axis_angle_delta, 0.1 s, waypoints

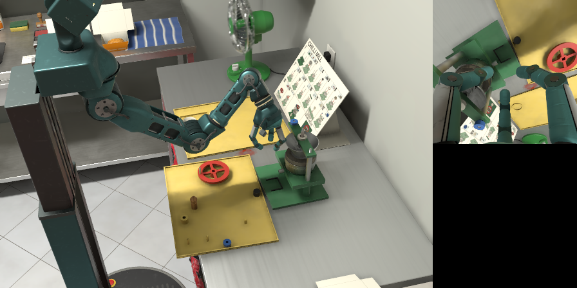R 584 7 236, 5 0 -100, -55 83 -2, 42, tips 0 -29 152, 25 14 153, -25 14 153. Base. Camera 188 -1267 1356, 13 75 -64, 98 -20 -4

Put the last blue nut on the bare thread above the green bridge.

position: -4.3 -3.0 -2.0; rotation: -0.33 -0.05 -0.94 0.8; gripper: 4.1; thumb: 0.0 0.0 0.0; index: 0.0 0.0 0.0; middle: 0.0 0.0 0.0
base: 0.0 0.0 0.0
